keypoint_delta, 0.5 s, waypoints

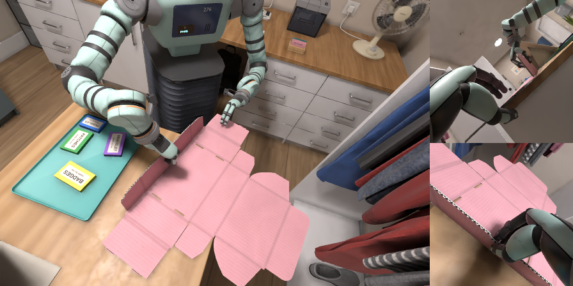R -60 546 337, -7 97 24, 85 18 -49, 0, tips 13 32 103, 18 42 104, 3 44 104. L 119 589 526, -35 60 -72, 26 80 54, 31, tips 13 -18 105, 18 -61 105, 4 -61 105. Base. Camera 1439, 11 80 59, 99 -14 0

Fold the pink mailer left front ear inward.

R501503499499500502500500502t505528485i498485492m501486492 L520495545499496498501504502t500496500i500501500m500501500 B500500500
